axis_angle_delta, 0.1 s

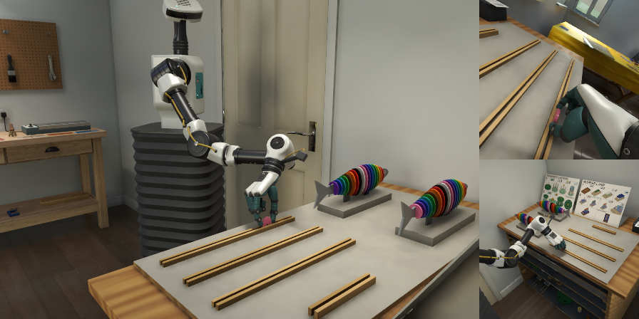R 468 -543 40, 16 -16 -97, -59 -80 3, 18, tips 15 24 124, 16 70 125, 6 43 71, -10 41 63, -21 39 57. Base. Camera 653 -1526 439, -25 94 -22, 97 26 -1

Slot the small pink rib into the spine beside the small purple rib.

position: 0.0 0.0 1.3; gripper: 0.2; thumb: 0.1 1.2 -0.2; index: 0.1 -1.0 -0.2; middle: 0.0 0.0 -0.3; ring: 0.0 0.0 -0.3; little: 0.0 0.0 -0.2
